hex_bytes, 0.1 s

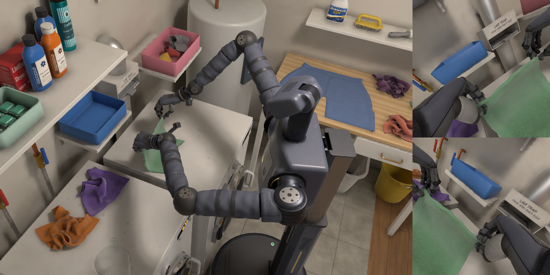R -140 1224 1343, -25 96 -12, -97 -25 4, 2, tips 15 40 122, 21 57 124, 4 58 124, -13 55 121, -28 57 109. L -199 1225 1141, -14 96 26, 83 25 -49, 3, tips 16 -40 122, 21 -57 125, 4 -59 124, -13 -54 122, -28 -56 109. Base. Camera 2224, 4 71 70, 100 -6 0

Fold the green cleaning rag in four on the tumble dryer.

7E3831880800800800FFF8008008008008008008008008008008008008008008007D47C5881800800800FF3800800800800800800800800800800800800800800800800800800
